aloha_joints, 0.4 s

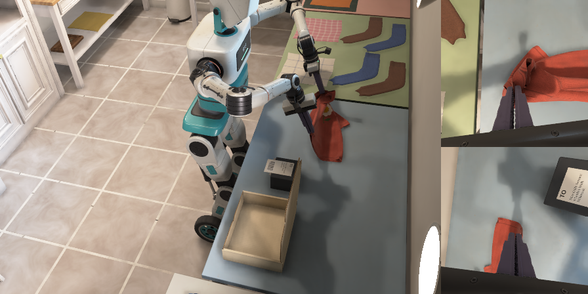R joints 115 45 -117 121 -101 64 158, 477 -169 187, 37 6 -93, -92 -15 -37, 2. L joints 89 54 -101 122 -116 69 -98, 469 198 120, 36 -7 -93, 14 -98 13, 4. Torso joints 375. Base. Camera 642 -1583 1452, -27 67 -69, 95 32 -7
[1.557, 0.950, -1.763, 2.125, -2.024, 1.211, -1.702, 0.03, 2.002, 0.793, -2.049, 2.107, -1.757, 1.112, 2.763, 0.02, 0.375, 0.000, 0.000, 0.000]

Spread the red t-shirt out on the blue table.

[1.475, 0.963, -1.863, 2.226, -2.153, 1.195, -1.592, 0.00, 1.901, 0.815, -2.088, 2.233, -1.866, 1.119, 2.917, 0.00, 0.376, 0.000, 0.000, 0.000]
